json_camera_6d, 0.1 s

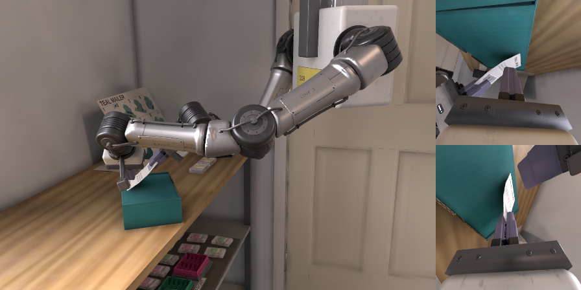R -180 46 1184, -68 68 25, -72 -60 -35, 0. L -234 73 1121, 6 60 80, -100 1 6, 0. Base. Camera 483, -2 -97 -26
{"right": {"position": [-0.180, 0.046, 1.184], "rotation": [0.091, 0.421, -0.903, -0.723, -0.595, -0.351], "gripper": 0.000}, "left": {"position": [-0.234, 0.073, 1.121], "rotation": [-0.030, 0.798, -0.602, -0.998, 0.011, 0.065], "gripper": 0.000}, "base": [0.000, 0.000, 0.000]}

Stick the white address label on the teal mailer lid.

{"right": {"position": [-0.169, 0.065, 1.192], "rotation": [0.091, 0.421, -0.902, -0.723, -0.595, -0.351], "gripper": 0.000}, "left": {"position": [-0.237, 0.074, 1.150], "rotation": [-0.030, 0.798, -0.602, -0.998, 0.011, 0.064], "gripper": 0.000}, "base": [0.000, 0.000, 0.000]}
